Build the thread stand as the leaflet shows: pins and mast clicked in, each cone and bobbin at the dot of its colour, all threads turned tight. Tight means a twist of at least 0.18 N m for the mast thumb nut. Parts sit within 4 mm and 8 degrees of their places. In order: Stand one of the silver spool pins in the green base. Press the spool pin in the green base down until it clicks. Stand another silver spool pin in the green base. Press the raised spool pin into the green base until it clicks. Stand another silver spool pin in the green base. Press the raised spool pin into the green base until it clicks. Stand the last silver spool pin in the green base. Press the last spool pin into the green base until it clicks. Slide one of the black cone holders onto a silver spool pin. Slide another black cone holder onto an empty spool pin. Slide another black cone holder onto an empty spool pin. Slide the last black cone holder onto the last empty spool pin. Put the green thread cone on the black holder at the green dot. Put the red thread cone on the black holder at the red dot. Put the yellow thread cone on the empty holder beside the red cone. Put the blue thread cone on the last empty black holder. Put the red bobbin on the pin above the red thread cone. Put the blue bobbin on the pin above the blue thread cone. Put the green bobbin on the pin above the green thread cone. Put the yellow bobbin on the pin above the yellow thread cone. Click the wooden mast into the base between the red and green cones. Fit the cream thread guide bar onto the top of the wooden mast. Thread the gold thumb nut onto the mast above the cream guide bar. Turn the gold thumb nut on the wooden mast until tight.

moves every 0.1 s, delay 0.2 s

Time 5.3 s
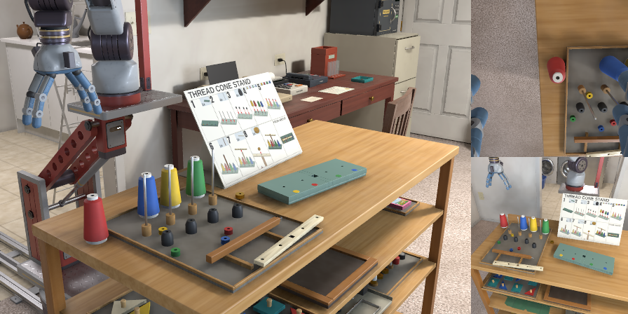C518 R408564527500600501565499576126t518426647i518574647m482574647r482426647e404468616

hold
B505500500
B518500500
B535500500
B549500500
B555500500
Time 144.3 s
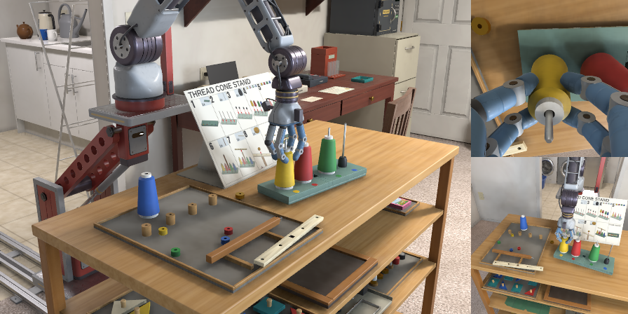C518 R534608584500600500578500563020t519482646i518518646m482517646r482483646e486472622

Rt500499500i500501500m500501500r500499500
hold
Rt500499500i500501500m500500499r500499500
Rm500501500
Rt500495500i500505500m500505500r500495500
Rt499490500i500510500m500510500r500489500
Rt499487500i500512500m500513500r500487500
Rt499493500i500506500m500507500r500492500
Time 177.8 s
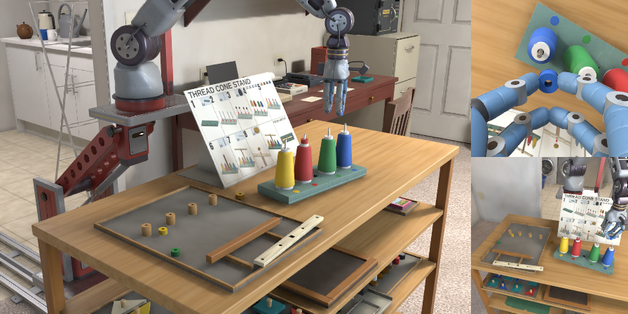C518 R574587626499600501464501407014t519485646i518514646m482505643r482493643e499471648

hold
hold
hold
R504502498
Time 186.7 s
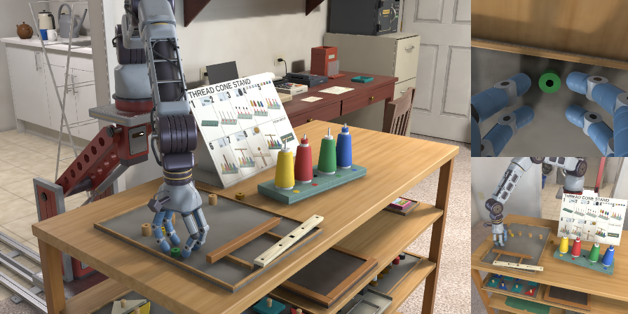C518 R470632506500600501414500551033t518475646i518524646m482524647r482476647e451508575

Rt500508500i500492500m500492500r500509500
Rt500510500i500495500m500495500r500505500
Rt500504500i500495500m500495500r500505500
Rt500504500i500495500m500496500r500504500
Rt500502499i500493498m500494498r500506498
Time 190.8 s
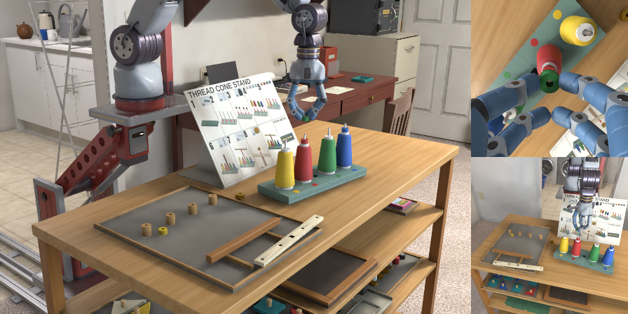C518 R550582599499600500401499511015t518485646i518516647m482509644r482493644e485463637

R530513537500495499500
R522516526500497499500
R512516514
R505511505
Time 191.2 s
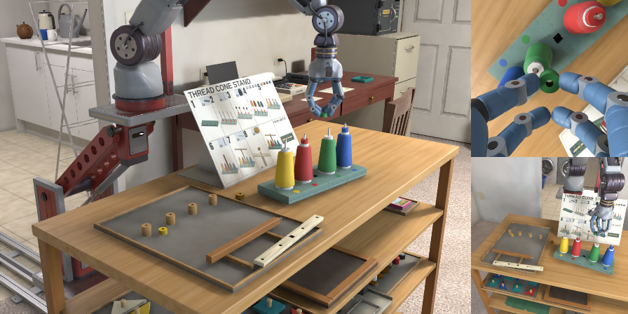C518 R565585616499600500400499503015t518485646i518516647m482509644r482493644e494467645

hold
R500501500
hold
hold
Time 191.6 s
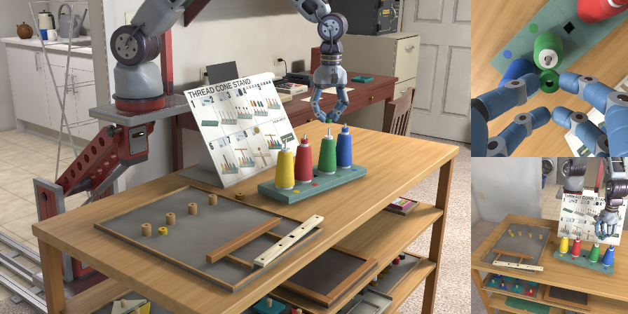C518 R568590620499600500400499502015t518485646i518516647m482509644r482493644e497470646

R500502496
R501503492499500500500
R501505491
R501505493
R500505496499499500500
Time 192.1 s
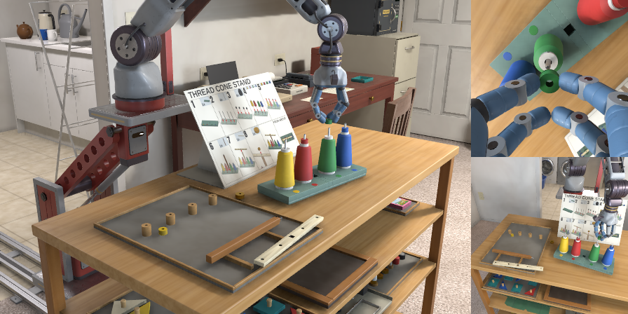C518 R568590618499600500400499502015t518485646i518516647m482509644r482493644e498471645

R500504499
R500503501
R500504500
R500505500
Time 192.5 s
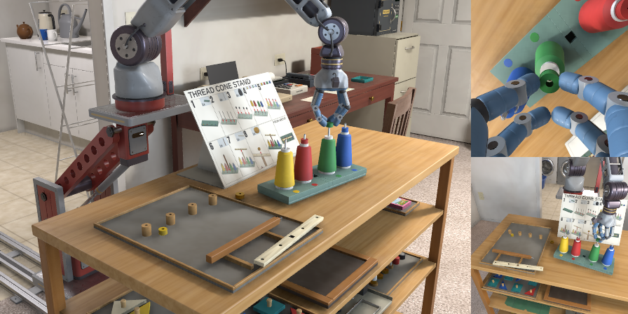C518 R568592617500600499400500501015t518485646i518516647m482509644r482493644e498472644

R500505500
R500504500
hold
R500500500
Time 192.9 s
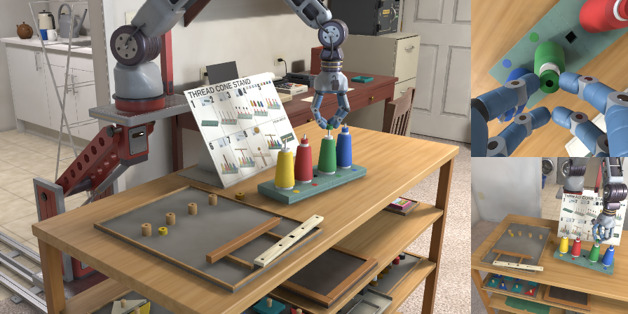C518 R568594617499600499400499501015t518485646i518516647m482509644r482493644e499473644

hold
hold
R500503500
R500507500
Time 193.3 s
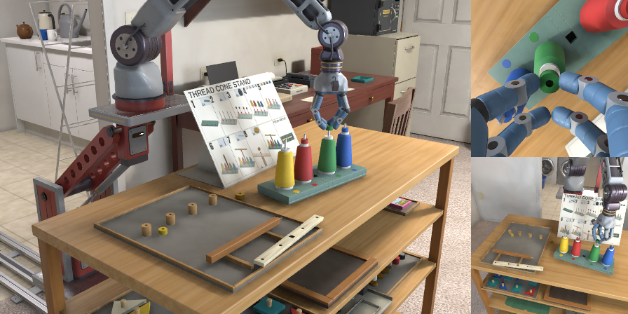C518 R568594617499600499400499501015t518485646i518516647m482509644r482493644e499473644

R499510501
R499511501
R499509501
R500506500
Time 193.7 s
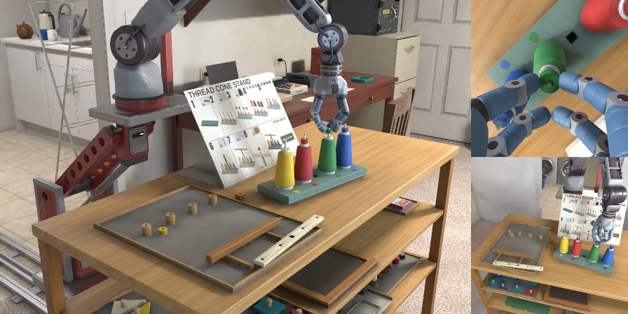C518 R568597617499600499400499501015t518485646i518516647m482509644r482493644e500474643

hold
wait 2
R500500500t500503499i500494498m500499500r500499500
Rt500501500i500498499m500499500r500499500
Rt500499500i500501500m500501500
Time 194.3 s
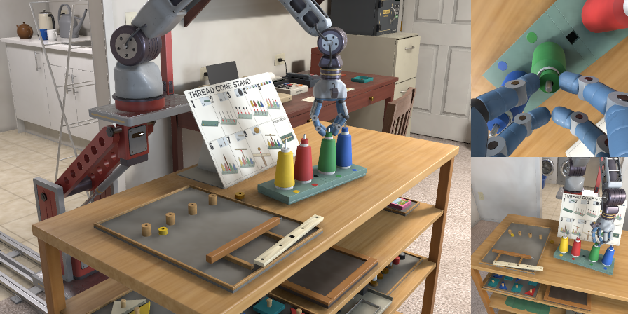C518 R568599617499600499400499501015t518485646i518516647m482509644r482493644e501475643

hold
Ri500501500m500502500r500499500
Rt500499500i500501500m500502500r500498500
Rt500497500i500503500m500504500r500497500
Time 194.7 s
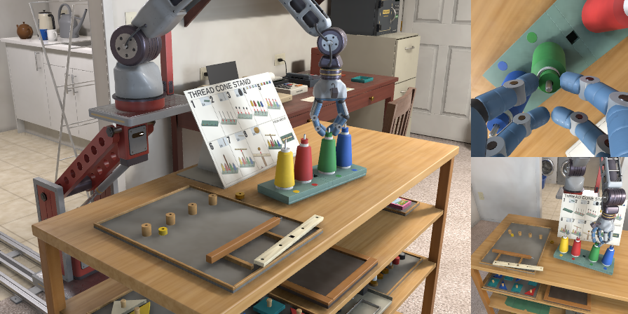C518 R568599617499600498400499501018t518483646i518518647m482509644r482492644e501475643

Rt500494500i500505500m500508501r500491501
Rt500496500i500504500m500509502r500489502
Rm500508502r500490502
R500499500
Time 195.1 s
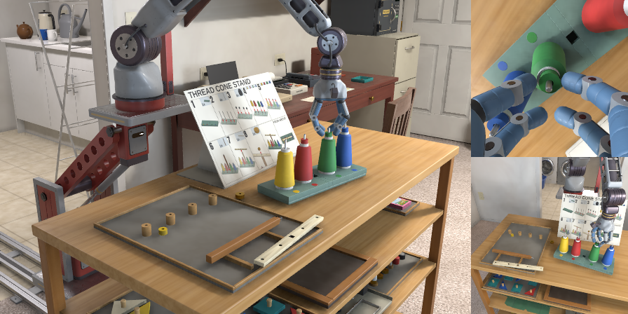C518 R568599617499600498400499501024t518480646i518520647m482514644r482488644e501475643

R500493500m500503501r500497501
R500486500t500498500i500502500m500503501r500496501
R498478498500498500500m500503500
R494474494500494500500
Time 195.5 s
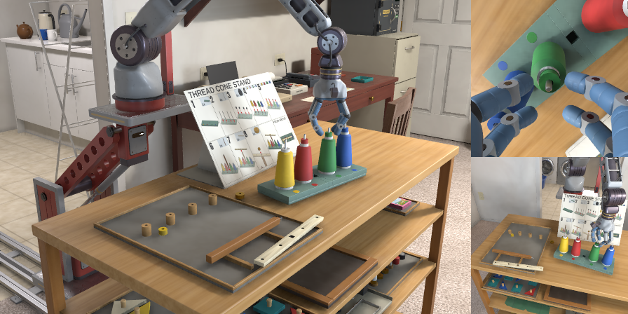C518 R568598617499600499400499501029t518478646i518523647m482521646r482479646e501474643

R483475484500481500500
R471481473501468500500m500501500
R461488464501459500500
R458492461500454500500
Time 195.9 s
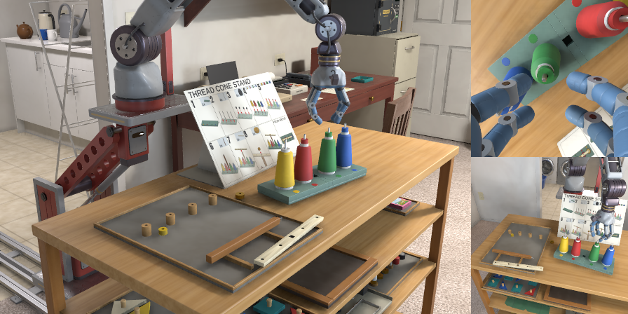C518 R565589614500600498400500490032t518476646i518524647m482524646r482476647e495469643

R457497460500452500500
R456499460500451501500
R456501459500451501500
R456502460500451501500
